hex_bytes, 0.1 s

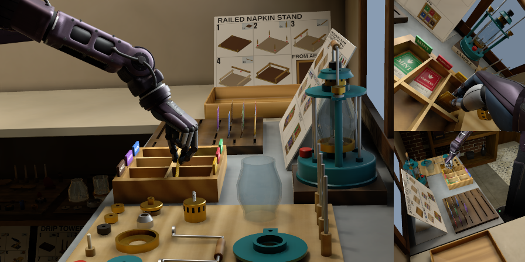R -56 362 1253, -13 99 -1, 97 13 -18, 0, tips 13 33 105, 21 44 106, 6 45 105, -9 35 48, -18 35 44. Base. Camera 1263, -1 24 97, 100 6 0

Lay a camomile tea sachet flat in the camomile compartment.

7FD80C7FF800800800FFF7F37CC80D7FF81A8007FE81A80D800800800800800800800800800
